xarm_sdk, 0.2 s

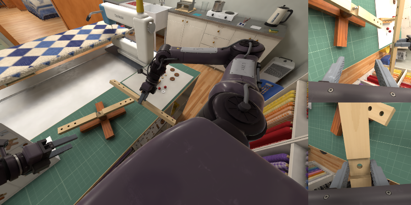R 420 -252 172, 3 58 -82, 31 -78 -54, 40. L 419 114 229, 17 -74 -65, -17 -67 72, 59. Base. Head -44 54. Camera 108 -51 659, 42 -41 -81, -69 -72 0
right.set_servo_cartesian([419.8, -252.3, 171.7, -146.6, -11.8, 13.9])
right.set_gripper_position(307)
left.set_servo_cartesian([419.2, 114.0, 229.3, 132.0, -13.6, 0.8])
left.set_gripper_position(459)
base.move(0.0, 0.0, 0.0)
head.move(-43.8, 54.1)

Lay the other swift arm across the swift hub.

right.set_servo_cartesian([420.3, -203.5, 184.5, -135.1, -13.4, 5.3])
right.set_gripper_position(230)
left.set_servo_cartesian([413.0, 101.0, 227.4, 123.6, -14.7, 0.4])
left.set_gripper_position(456)
